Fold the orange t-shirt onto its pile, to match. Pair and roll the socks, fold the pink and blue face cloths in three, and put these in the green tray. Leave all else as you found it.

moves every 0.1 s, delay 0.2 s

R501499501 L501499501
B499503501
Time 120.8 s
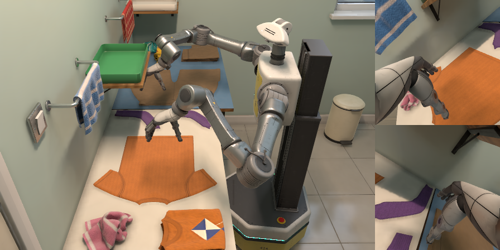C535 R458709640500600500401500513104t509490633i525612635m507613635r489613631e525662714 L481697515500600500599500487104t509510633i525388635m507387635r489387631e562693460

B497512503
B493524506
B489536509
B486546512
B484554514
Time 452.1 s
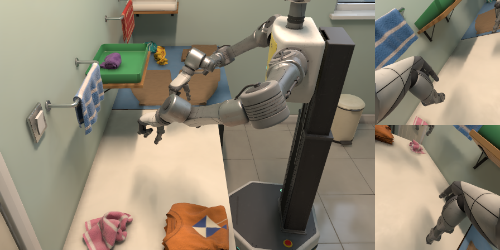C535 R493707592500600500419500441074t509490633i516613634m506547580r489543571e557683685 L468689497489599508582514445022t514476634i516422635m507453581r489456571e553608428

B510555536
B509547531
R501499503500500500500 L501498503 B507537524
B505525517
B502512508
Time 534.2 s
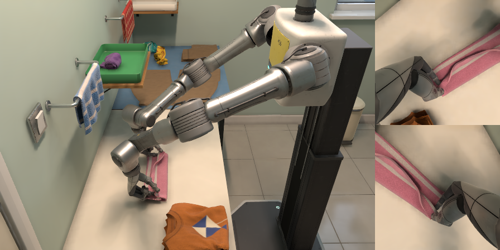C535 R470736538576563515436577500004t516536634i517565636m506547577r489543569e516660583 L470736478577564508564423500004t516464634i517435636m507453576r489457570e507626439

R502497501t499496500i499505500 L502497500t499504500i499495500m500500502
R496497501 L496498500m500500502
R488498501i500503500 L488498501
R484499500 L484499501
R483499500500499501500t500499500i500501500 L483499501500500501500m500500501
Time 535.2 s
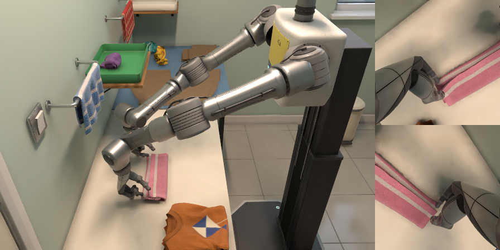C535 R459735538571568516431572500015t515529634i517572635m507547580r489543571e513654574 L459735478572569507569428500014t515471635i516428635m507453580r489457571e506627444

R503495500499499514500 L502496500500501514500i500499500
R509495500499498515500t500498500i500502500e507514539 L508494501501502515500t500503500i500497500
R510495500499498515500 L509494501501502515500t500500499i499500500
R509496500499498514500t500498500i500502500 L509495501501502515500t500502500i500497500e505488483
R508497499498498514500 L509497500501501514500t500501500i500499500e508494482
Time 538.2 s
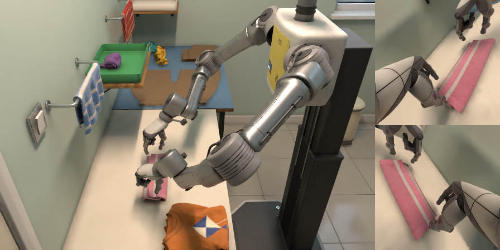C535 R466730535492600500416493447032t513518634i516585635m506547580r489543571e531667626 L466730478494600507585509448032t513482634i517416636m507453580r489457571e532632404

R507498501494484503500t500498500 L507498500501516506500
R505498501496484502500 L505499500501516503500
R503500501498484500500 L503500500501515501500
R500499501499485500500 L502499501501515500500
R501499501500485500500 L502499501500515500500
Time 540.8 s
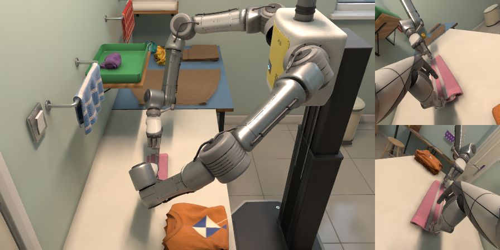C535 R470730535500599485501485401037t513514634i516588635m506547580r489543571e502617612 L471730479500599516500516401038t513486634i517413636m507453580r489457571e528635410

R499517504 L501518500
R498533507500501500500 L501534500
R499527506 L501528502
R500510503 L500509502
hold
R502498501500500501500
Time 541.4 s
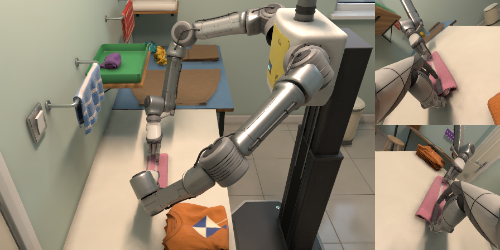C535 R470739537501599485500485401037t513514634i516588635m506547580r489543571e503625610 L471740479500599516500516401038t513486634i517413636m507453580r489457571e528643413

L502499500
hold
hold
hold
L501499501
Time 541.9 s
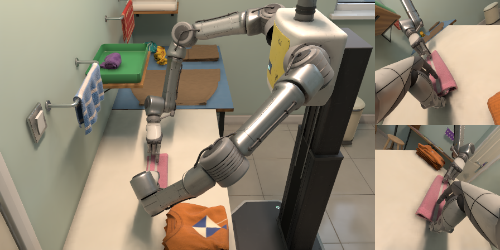C535 R469739537500599485500485401037t513514634i516588635m506547580r489543571e503626610 L471740479500599516500516401038t513486634i517413636m507453580r489457571e528643413

hold
hold
R502501501 L501501501
R502505500 L501503501
R502508500 L501505501
R502508500 L501504501
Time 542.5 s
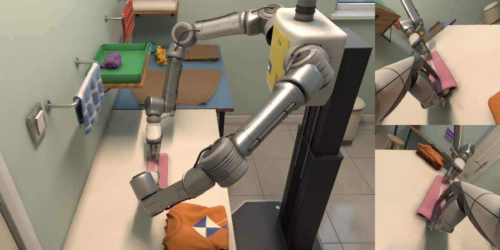C535 R470740537500599485500485401037t513514634i516588635m506547580r489543571e503626610 L470740479500599516500516401038t513486634i517413636m507453580r489457571e528643414

R502507500
hold
R501504501
R501503502 L499501500
Li499499499
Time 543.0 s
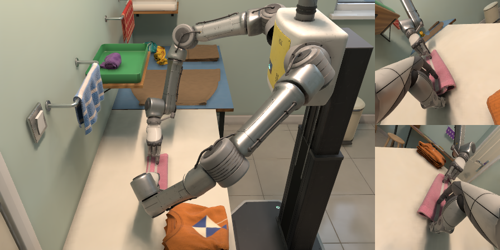C535 R470742536500599486500486401037t513514634i516588635m506547580r489543571e503628609 L471742479500599516500516401038t513486634i517413636m507453580r489457571e528645415

Rt500499500 L500501501
hold
hold
R502503500498500500500 L501501501t500498500i500503500
R502502499497500500500t500506500i500493500m500500499r500500499 L501501502502500500500t500496500i501505500m500500499r500500499
R502502499497500500500t501513499i501487499m500500497r500500497 L501501503t500491500i501510500m500500496r500500497
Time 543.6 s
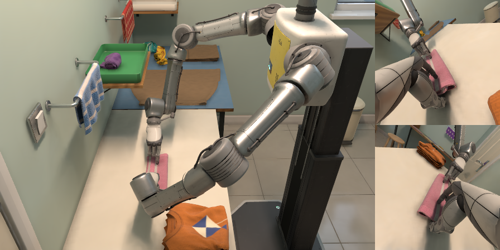C535 R470742537500599485500485401037t513514634i516588635m506547580r489543571e503628609 L470742479500599515500515401038t513486634i516412635m507453580r489457571e528645415

R501503498497500500500t501519498i501483498m500500496 L501501503503500500500t501485499i502514499
R501502498497500500500t501518497i501484497r500500497 L501501503503500500500t500488499m500500497r500500497
R502500498497500500500t500514498i501487497m500500497r500500497 L501500503503500500500t501485497i502514497m500500497r500500497
R502500499497500500500t500509499i501488498m500500497r500500497 L501499503503500500500t500488498i501513498m500500497r500500497
R502500499497500500500t499503500i501493499m500500497r500500497 L502499503t500490498m500500497r500500497
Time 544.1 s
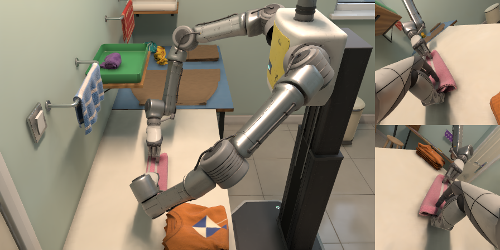C535 R470742535500598482500482402012t516532632i517573634m507547576r489543568e504630609 L470742480500598519500519402018t515473633i518425634m507452576r489457568e528646415

R501501499497500500500t499500501i500496500m500500497r500501497 L502500504502500500500t499493499i500509499m500500497r500499497
R501501499t499499501i500498500m500500497r500501497 L501500504502500500500t499498500i500504499m500500497r500499497
R501501498498500500500t499498501i500500501m500500498r500500499 L501500503502500500500t499500501i500502500m500500499r500500499
R501501498498500500500t499496501i499503501m500500502r500499503 L500500502502500500500t498505501i499496501m500500502r500501503
R502501498498500500500t499495501i499505501m500500508r500499506 L500500503502500500500t498507502i498493502m500500506r500501506
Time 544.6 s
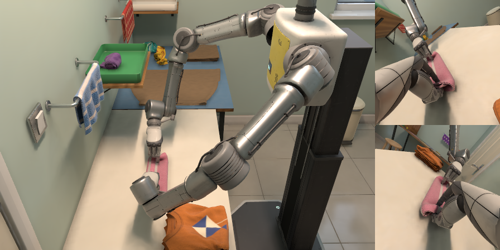C535 R470743534500597477500477403005t516535633i517567634m507547571r489544563e505632610 L470742482500597523500523403002t517463631i518437633m507453571r489456563e529648416

R502501498497500500500t499494501i499505501r500499506 L501501504502500500500t498507502i498492502m500500504r500501506
R501502497t499497501m500501507r500500505 L501501503502500501500t499503502m500500506r500500505
R501502497498500500500t500504500i500495499m500501502r500501502 L501501503502500501500t500495500i500504500m500500503r500499502
R501502497497500500500t501511498i502488497m500501498r500501498 L501502503502500500500t501488497i502512497m500500499r500499498
R501502497t501515496i502485496m500500496 L501501503502500500500t501484495i502516495
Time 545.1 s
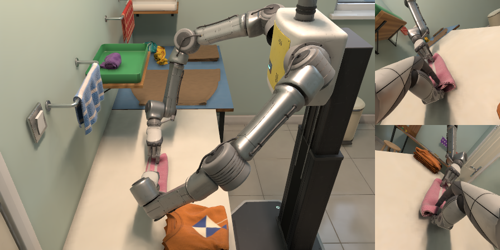C535 R470742533500596474500474404011t516532633i517571635m507547579r489543570e505633610 L470742483500596527500527404011t515468634i516429635m507453578r489457570e530650417

R501500498497500500500t501512497r500500497 L501499503502500500500t501487496i502513496m500500497r500500497
R502500498t500510497i501490497m500500497r500500497 L501499503503500500500t500491498m500500497r500500497
R502501499498500500500t500510497m500500497r500500497 L501500503t500492498m500500497r500500497
R502501499t500510497i501490497m500500497r500500497 Lt500490497i502511497m500500497r500500497
R502502499t500510497m500500497r500501497 Lt500490497m500500497r500499497
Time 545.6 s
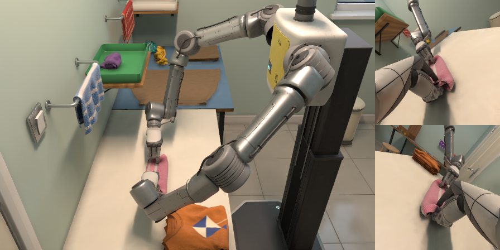C535 R470743531500595470500470405000t517540632i518563633m507547575r489544566e506636610 L470742484500595531500531405000t517459632i517437634m507453574r489456566e530652417

Rt500511497m500500497r500501497 L502501501t500489497i502512496m500500497r500499497
Rt501511497i502490497m500500497 L502502502t501489497m500500497r500499497
Rt501511497i502489497m500500497r500501498 Lt501488496i502513495m500499497r500499498
Rt501511496m500501498 Lt501488496
R501503499t501512496i502488496r500501499 Lt501488496r500498499
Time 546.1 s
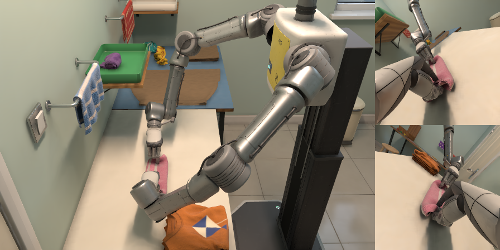C535 R470743531500595469500469405000t517540633i518563634m507547570r489545562e506636610 L470742485500595531500531405000t517459633i517437634m507453570r489455561e531652418

Rt501512496m500501499r500501499 Lt501488496
R502502500t501512496 L501502501t501488496
Rt500512496 Lt501488496
Rt500512496 Lt501489496
Rt500512496i501488496 Lt501489496
Rt501512496 Lt501489496
Rt501512496 Lt501489496
R501503500t501512496 Lt501489496
Rt501512496 Lt501489496
Rt501512496 Lt501489496
Rt501512496 Lt501488496
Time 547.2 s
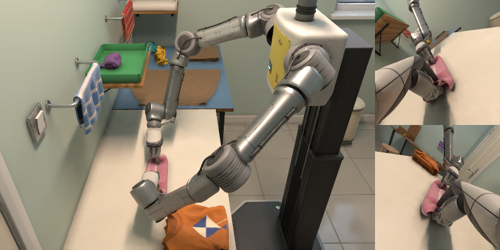C535 R470743531500595469501469405000t517541633i517563634m507548568r489546560e506636610 L470743485500595531500531405000t517458632i517437634m507452568r489453560e530653418

Rt501512496 Lt501488496
Rt501512496 Lt501489496
Rt501512496 Lt501489496
Rt501512496 Lt501488496
R502499500t501512496 L502498500t501488496
R504493500t501512496 L503493500t501488496
R504488500t501513496i502487496 L504488500t501488496
R505485501500501500500t501513496 L504484500t501488496
R508483502t501513496 L507482501t501488496
R513481504t501514495i502487495 L512481503t501488496
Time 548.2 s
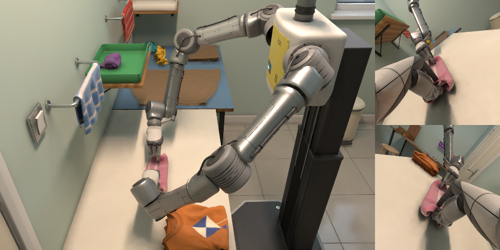C535 R470740531500595469500469405000t517540633i517562634m507548568r489546560e506634612 L471740485500595531500531405000t517458633i517437634m507452568r489453560e531651416

R516479505t501514495 L515480504t501488496
R517479506t501514495 L516479505t501488496
R517479506t501514495 L516479505t501488496
R517480506t501514495 L516480505t501488496
R515479506t501514495 L514478505t501488496
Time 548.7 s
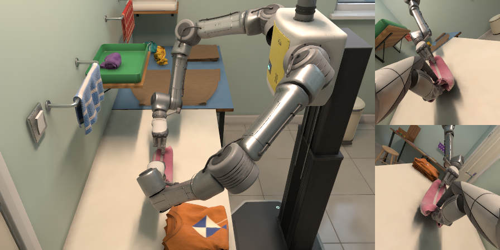C535 R477730533500595469500469405000t517540633i517562634m507548568r489546560e507628622 L477730486500595530500530405000t517458633i517437634m507452568r489453560e533643408

R512476506t501514495 L511475506t501488496
R510473507t501514495 L509473507t501488496
R508473507t501514495 L508473507t501488496
R508473506t501514495 L508473506t501488496
R509473506t501514495 L508473506t501488496
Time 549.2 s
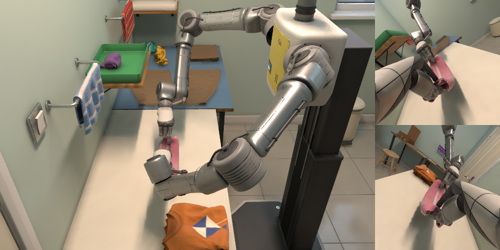C535 R483717536500595469500469405000t517540633i517562634m507548568r489546560e510620633 L483717489500595530500530405000t517458633i517437634m507452568r489453560e536634401

R509473506t501514495 L509473506t501488496
R509473507t501514495 L509472507t501488496
R507479506t501514495 L507478506t501488496
R504489503t501514495 Lt501488496
Rt501514495 Lt501488496
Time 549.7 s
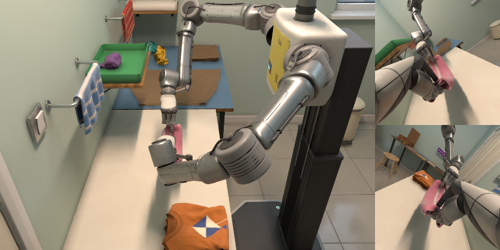C535 R487703539500595469499469405000t517540633i517562634m507548568r489546560e513609640 L487703492500595531500531405000t517458633i517437634m507452568r489453560e536624398

Rt501514495 L500500500t501488495
Rt501514495 Lt501488495i502514495
Rt501514495 Lt501488496
Rt501514495 Lt501488496
Rt501514495 Lt501488496
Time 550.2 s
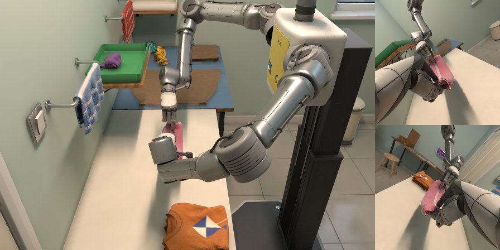C535 R487702539500595469500469405000t517540633i517562634m507548568r489546560e513607640 L487702492500595531500531405000t517459633i517438634m507452568r489453560e536623397

Rt501514495 Lt501487495
R501497501t501514495 L501496501t501487495
R501484504502500501500t501514495 L501484505498500500500t501487495
R501470507504500501500t501514495 L501470509496500500500t501487495
R502462509504499500500t501514495 L501462511496500500500t501487495
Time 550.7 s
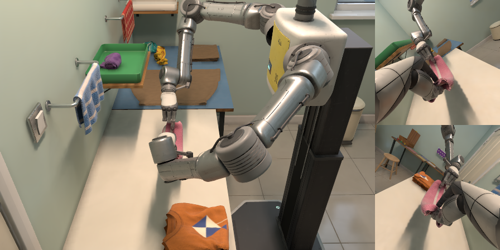C535 R487701540500595469500469405000t517540633i517562634m507548568r489546560e513607640 L487701492500595531500531405000t517459633i517438634m507452568r489453560e536623397

R502462510504499499500t501514495 L501460510496500500500t501487495
R501462509504500500500t501514495e502446488 L501461510496500500500t501487495
R500462509505500500500t501514495e504447486 L501462510496500500500t501487495
R501462509505500500500t501514495e506447484 L501462511496500500500t501487495
R501462509505500500500t501514495e508448482 L501462511496500500500t501487495
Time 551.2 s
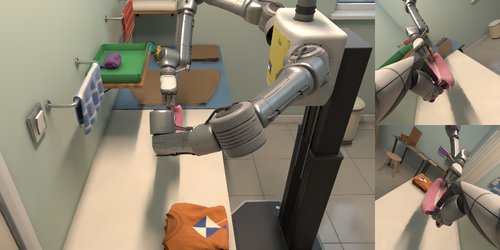C535 R487682545499597476500476403000t517540633i517562634m507548568r489546560e515584640 L487682497500597523500523403000t517459633i517438634m507452568r489453560e532606398

R501462509505499500500t501515495e510449480 L501461511496500499500t501487495
R502464508504499499500t501515495e512454481 L501464510496500499500t501487495
R501477505503500499500t501515495e507471485 L501477506497501500500t501487495
Rt501515495e501489490 L501492502t501487495
Rt501515495 L500499501t501487495
